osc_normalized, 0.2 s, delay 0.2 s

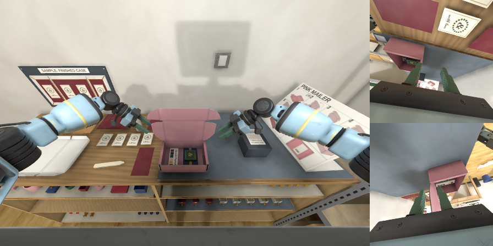R 526 -181 147, 3 67 -74, -100 6 1, 31. L 573 193 145, 0 -65 -76, 100 1 -1, 48. Base. Head 0 41. Camera 107 -1 583, 75 0 -66, 0 -100 0

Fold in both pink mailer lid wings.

[0.002, 0.001, -0.001, 0.000, -0.005, -0.004, 0.53, 0.000, 0.000, 0.000, 0.000, 0.000, 0.000, 0.13, 0.000, 0.000, 0.000, 0.000, 0.000]
